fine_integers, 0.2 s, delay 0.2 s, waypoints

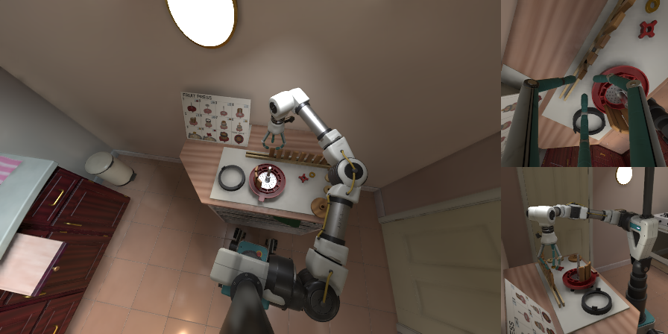R 630 42 175, 0 0 -100, -99 -17 0, 41, tips 0 -27 199, 23 13 200, -23 13 200. Base. Camera 103 13 948, 43 13 -90, 28 -96 0
63045,4193,17535,24004,-20211,24,4081,0,-2671,19910,2346,1324,19961,-2317,1340,19966,0,0,0

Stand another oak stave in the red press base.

63962,3959,15934,23474,-20931,62,3980,0,-2715,19908,2306,1309,19946,-2221,1368,19860,0,50,1
